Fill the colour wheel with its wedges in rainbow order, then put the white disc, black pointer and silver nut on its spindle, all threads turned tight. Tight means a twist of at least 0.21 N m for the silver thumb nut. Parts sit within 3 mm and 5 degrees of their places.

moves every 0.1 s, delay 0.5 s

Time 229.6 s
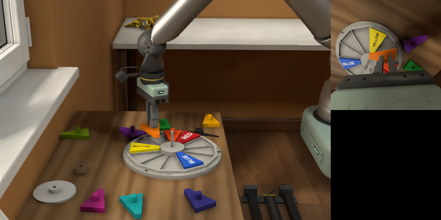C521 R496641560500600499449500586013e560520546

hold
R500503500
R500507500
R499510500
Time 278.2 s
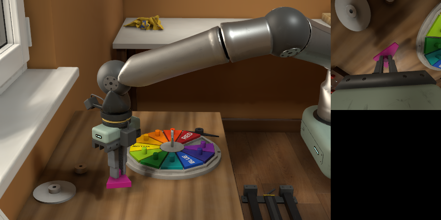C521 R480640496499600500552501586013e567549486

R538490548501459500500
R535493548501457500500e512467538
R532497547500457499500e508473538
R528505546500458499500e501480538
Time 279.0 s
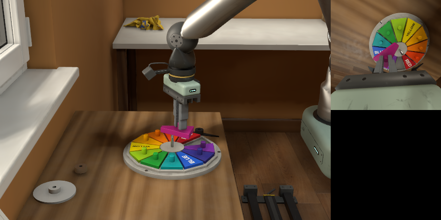C521 R515628533499600500448500585013e583516507

R502519504500495500500
R500510501
hold
hold
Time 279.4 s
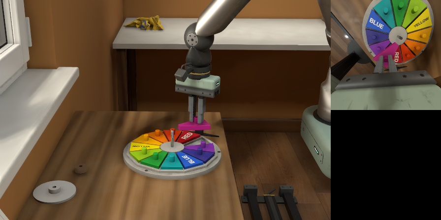C521 R525634551500600500410500543013e580510522

hold
R500503500
R500507500
R500510500
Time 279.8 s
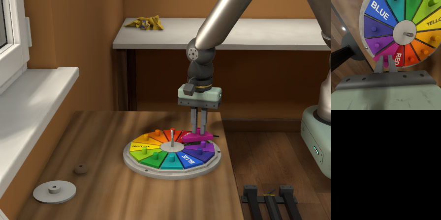C521 R527644554500600500405500532013e574513525

R500511500
R500508500e494505497
R500505500
hold
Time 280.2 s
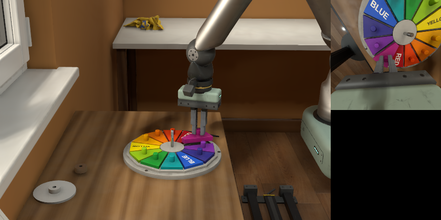C521 R527645555500600500405500532013e573514525

hold
hold
R500501500500500500518
hold
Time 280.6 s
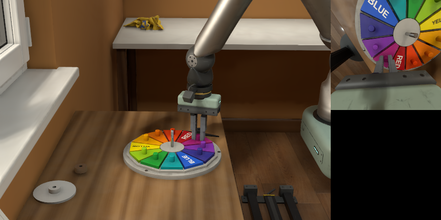C521 R527649554500600500405500532013e570516525

hold
hold
hold
hold
R500488500
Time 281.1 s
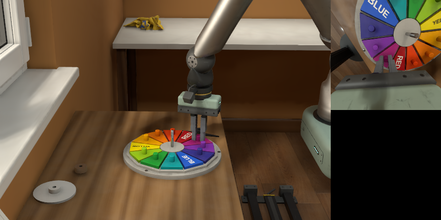C521 R527649554500600500405500532013e570516525

R497476498500501500500
R485470490498504501500
R470470480496508502515
R459479472494512503500e499505488
R452490467493515503500
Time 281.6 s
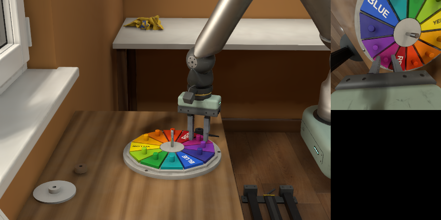C521 R527648555500600500405500532031e570516525

R448497464493516503500
R447500464493516504500
R447504464493515505500
R448506465494515506500e480525486
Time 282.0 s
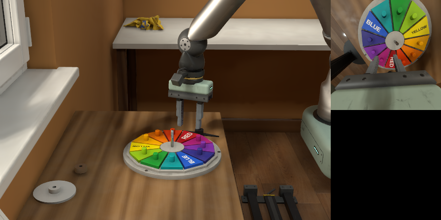C521 R515635547497600494410499543046e575513522

R448507466494516507500e481527484
R448509465494516507500
R448511466495515507500
R448512466496515507500
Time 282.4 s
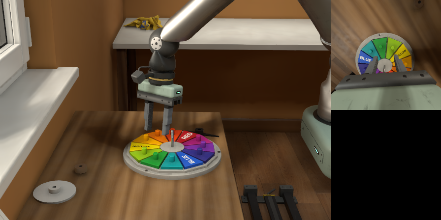C521 R491635531489598486423501563046e566522516

R448513466496515507500
R450514467496514507500e484541485
R456513472496513507500e485540487
R464513477497510506500
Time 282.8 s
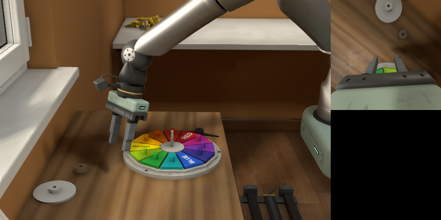C521 R471638517478596482438500578046e560532511

R475512485499507504500
R484510491499504503500
R492505496
R497501500
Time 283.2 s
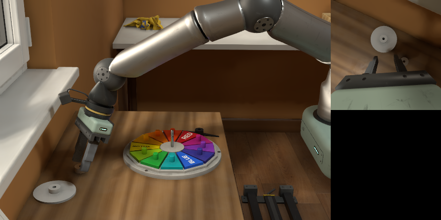C521 R449643502465592483456500590046e552549505

hold
hold
R498504500
R496509499
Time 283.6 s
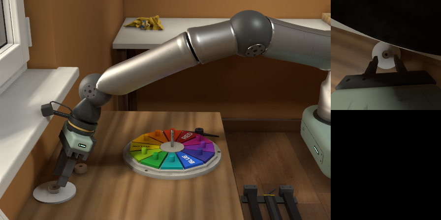C521 R439648496459590484465500594046e547561503

R495511499
R495509498
R497506498
R499504499
hold
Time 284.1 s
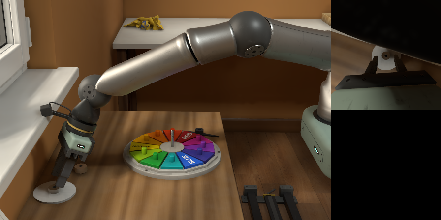C521 R438649496459590484465500594046e546564503

hold
R500500500500500500460
R500500500500500500460
R499500500500500500460
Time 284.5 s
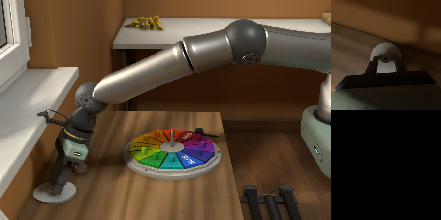C521 R437653495459590484465500593046e545567504

hold
R500500500
hold
hold
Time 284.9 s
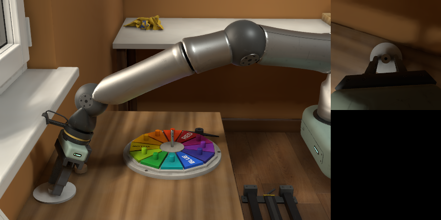C521 R436653495459590484465500593027e545567504

R506493503
R513485507
R524480514
R534480521e521457497
R541480528
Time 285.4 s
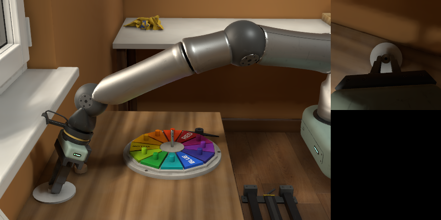C521 R436653495459590484465500593025e545567504

R544482530
R545485532
R546487532
R546489533e522462519
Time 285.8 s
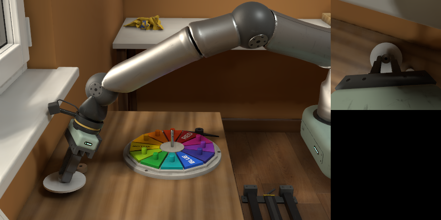C521 R444646500458590484464500593025e549557503

R546490534
R546491534
R546492534
R545493533
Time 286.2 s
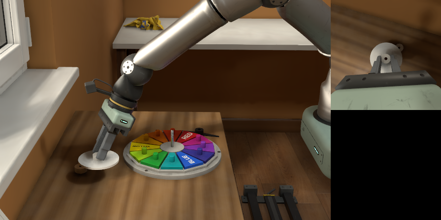C521 R467638515458589484464500593025e562531510

R542495531e521479522
R536497528
R529498522
R520500516
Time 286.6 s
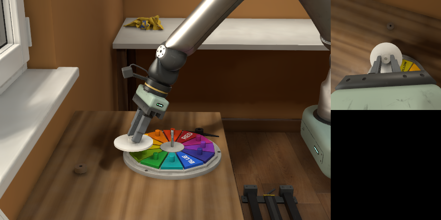C521 R485634528458590484465500593025e569519518

R513502510
R506502505
hold
hold
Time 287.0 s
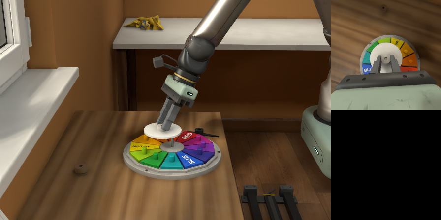C521 R502632540458590484465500593025e579509529

hold
R500501500
R500502500
R500504500
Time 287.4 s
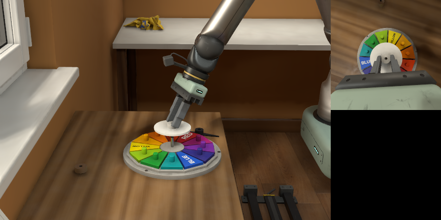C521 R507633544459590484465500593025e581507533

R500505500
R500506500
R500506500
hold
hold
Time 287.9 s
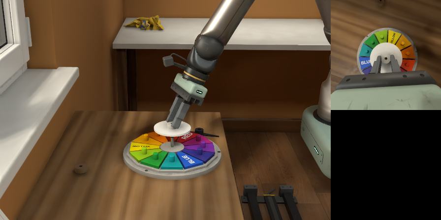C521 R507633544459590484465500593025e581507532

hold
R500507500
R500514500
R500519500
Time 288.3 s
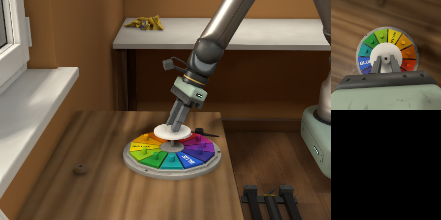C521 R507636544459590484465500593025e578508532

R500520500
R500517500
R500511500
R500505500
